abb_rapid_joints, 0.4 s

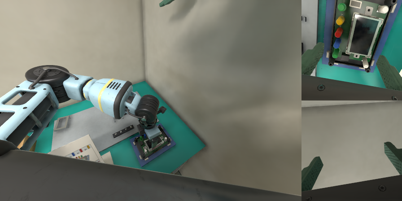R joints 161 2 -137 66 -27 19 -95, 632 53 1461, 76 56 -33, -17 -33 -93, 110. L joints 103 22 -103 118 -97 79 43, 342 51 951, 1 1 -100, -80 -60 -1, 94. Torso joints 492. Base. Camera 127 10 1418, 69 10 -71, 14 -99 0
T_ROB_R: MoveAbsJ [160.9,1.9,-136.8,66.2,-26.7,19.2,-95.4], vmax, fine, tool0;
T_ROB_R: g_MoveTo 110.0;
T_ROB_L: MoveAbsJ [103.1,22.4,-103.3,118.0,-97.4,78.7,43.3], vmax, fine, tool0;
T_ROB_L: g_MoveTo 94.0;
Set_torso [492.5];
Set_base [0.0,0.0,0.0];

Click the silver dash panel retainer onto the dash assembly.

T_ROB_R: MoveAbsJ [161.3,1.9,-136.8,66.3,-26.7,19.3,-95.4], vmax, fine, tool0;
T_ROB_L: MoveAbsJ [106.1,39.8,-106.4,125.7,-97.8,77.1,31.6], vmax, fine, tool0;
T_ROB_L: g_MoveTo 103.2;
Set_torso [491.6];
Set_base [0.0,-0.2,0.0];
